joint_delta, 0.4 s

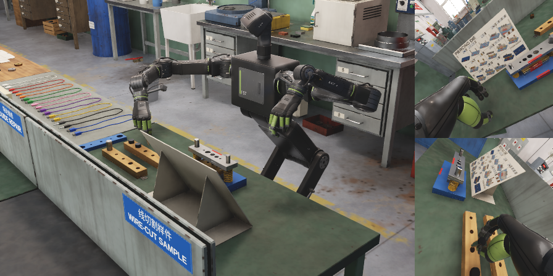R joints 91 41 -87 80 104 -59 -23, 574 -145 115, 0 0 -100, 52 86 0, 14, tips 15 34 124, 24 63 125, 6 62 125, -10 41 57, -21 41 52. L joints 82 98 -52 122 90 -82 28, 360 417 235, 0 0 -100, -100 -4 0, 31, tips 15 -24 124, 23 -70 126, 6 -70 125, -10 -40 66, -21 -39 59. Torso joints 369. Base. Camera 1590 1516 939, -58 -71 -41, -77 64 -3

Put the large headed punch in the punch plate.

R529520472642471522598486t501510497i499494498m500494498r500503498l500501499 L506522508507519489490499t500500500i501500500m500500500r500500500l500500500 B500500500
